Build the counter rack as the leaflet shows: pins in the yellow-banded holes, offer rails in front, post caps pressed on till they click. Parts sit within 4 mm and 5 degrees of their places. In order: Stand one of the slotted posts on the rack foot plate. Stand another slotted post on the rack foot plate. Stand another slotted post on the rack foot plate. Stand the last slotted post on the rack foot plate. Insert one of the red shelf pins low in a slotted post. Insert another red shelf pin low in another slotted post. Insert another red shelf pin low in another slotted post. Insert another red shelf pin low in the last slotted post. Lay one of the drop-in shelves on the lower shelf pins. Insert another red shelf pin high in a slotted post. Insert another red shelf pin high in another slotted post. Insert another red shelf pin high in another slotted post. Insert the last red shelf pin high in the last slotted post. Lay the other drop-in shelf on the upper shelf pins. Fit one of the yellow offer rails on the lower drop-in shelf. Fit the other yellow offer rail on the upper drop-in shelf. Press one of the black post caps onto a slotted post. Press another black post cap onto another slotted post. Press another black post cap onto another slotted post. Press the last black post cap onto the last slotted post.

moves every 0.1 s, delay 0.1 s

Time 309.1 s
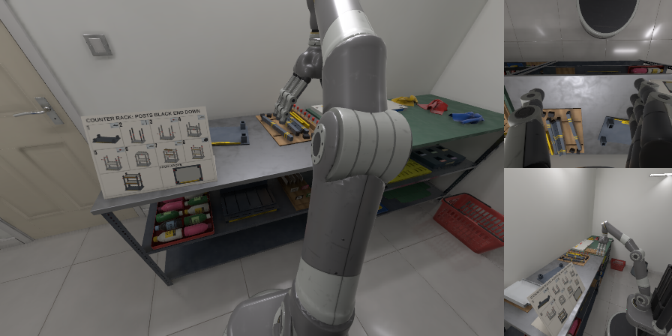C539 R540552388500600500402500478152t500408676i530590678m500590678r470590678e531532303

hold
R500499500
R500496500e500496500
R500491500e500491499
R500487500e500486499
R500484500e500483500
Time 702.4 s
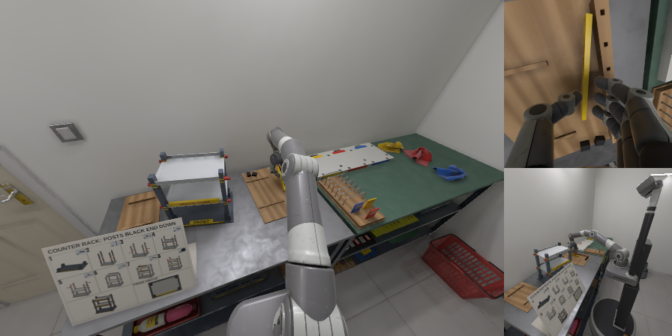C539 R543679456522598501597478507019t500478676i530520678m500520678r470520678e534590359

R501516500501501501500
R502519500
R502516500
R501513500
R500511500t500504500i500495499m500496500r500497500
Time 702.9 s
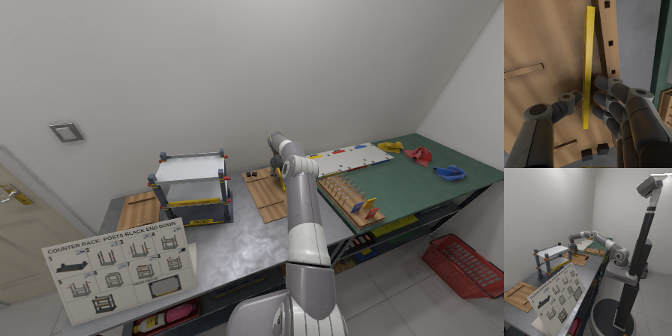C539 R544687456521598502598479506019t500478676i530520678m500520678r470520678e535593360

R501507500i500494499m500495500r500496500
R502502500t500504500i500494500m500495500r500496500
Rt500505500i500495500m500495500r500496500
Ri500495500m500495500r500496500
Rt500499500i500499500m500495500r500495500
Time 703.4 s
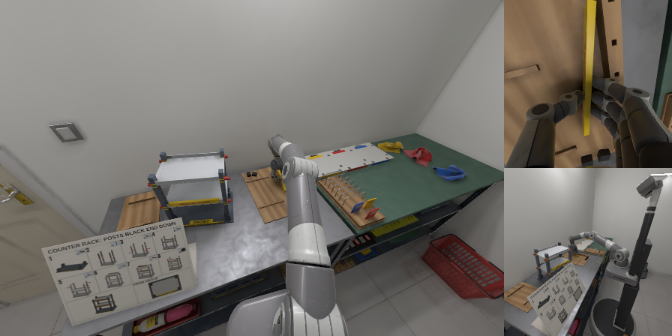C539 R545690456521598502597479506010t500482676i530514678m500515678r470516678e536595360

Rt500503498i500498499m500498499r500499499
Rt500509496i500496498m500497498r500497498
R500498500t500515494i500493497m500495497r500496498
R500490500t500515494m500494497r500495498
R500483500
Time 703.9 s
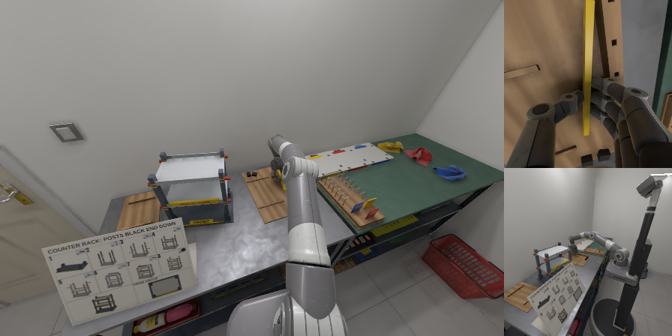C539 R545690456521598502598479506007t500483675i530512678m500513678r470514677e536594360

R500487499r500494498
R500495499
hold
hold
hold
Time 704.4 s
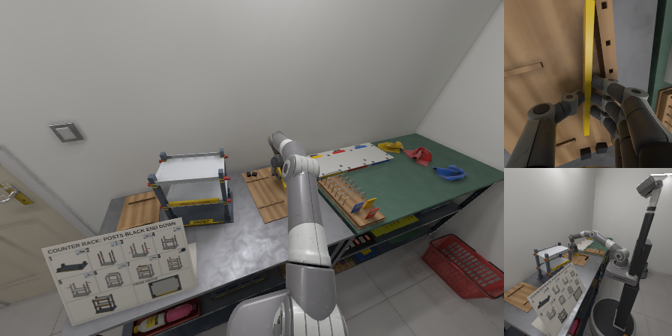C539 R545685456521598502598479506006t500483675i530512678m500513678r470514677e535592359

R496487498500498499500
R492473494499496499500e500480493
R483459488498492499500
R476453482497489498500
R470450478497486498500
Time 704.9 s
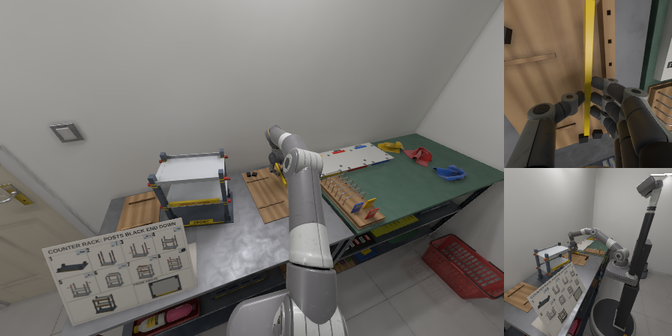C539 R539672452523597502596477516006t500483675i530512678m500513678r470514677e534584356

R468451475497486498500
R468452473499486498500
R467453472501487498500e493457468
R467453471503488498500e495458464
R468454471505488498500e495459460
